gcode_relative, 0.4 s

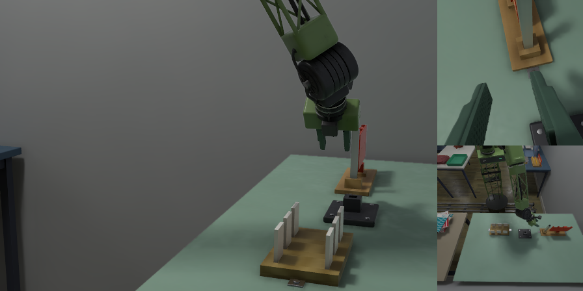R 1040 265 125, 19 65 -74, 96 -29 0, 43. Base. Camera 825 -1015 365, -4 98 -18, 100 4 0

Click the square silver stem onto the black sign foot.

G91 G1 X12.9 Y26.7 Z-4.8 A1.7 B-0.5 C-0.1 S42.6
